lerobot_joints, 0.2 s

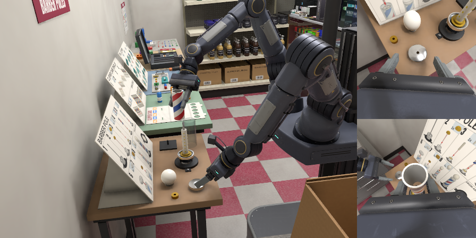R joints -40 40 -29 90 56 33 99, 575 58 1066, 41 61 -68, 83 -56 0, 41. L joints 30 39 6 113 91 18 26, 511 252 860, 56 -40 -72, -58 -82 0, 86. Torso joints 532. Base. Camera 628 1132 1504, -4 -91 -42, -99 9 -8
{"right_j1.pos": -40.3, "right_j2.pos": 39.5, "right_j3.pos": -28.5, "right_j4.pos": 90.3, "right_j5.pos": 55.5, "right_j6.pos": 32.9, "right_j7.pos": 99.2, "right_grip.pos": 37, "left_j1.pos": 29.6, "left_j2.pos": 38.6, "left_j3.pos": 5.5, "left_j4.pos": 113.4, "left_j5.pos": 91.2, "left_j6.pos": 18.2, "left_j7.pos": 25.5, "left_grip.pos": 78, "t1.pos": 532.2, "forward.pos": 0.0, "left.pos": 0.0, "turn_left.pos": 0.0}

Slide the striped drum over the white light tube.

{"right_j1.pos": -41.5, "right_j2.pos": 39.3, "right_j3.pos": -28.3, "right_j4.pos": 93.3, "right_j5.pos": 58.2, "right_j6.pos": 30.7, "right_j7.pos": 96.7, "right_grip.pos": 30, "left_j1.pos": 29.6, "left_j2.pos": 38.6, "left_j3.pos": 5.5, "left_j4.pos": 113.3, "left_j5.pos": 91.3, "left_j6.pos": 18.2, "left_j7.pos": 25.5, "left_grip.pos": 78, "t1.pos": 532.4, "forward.pos": 0.0, "left.pos": 0.0, "turn_left.pos": 0.0}
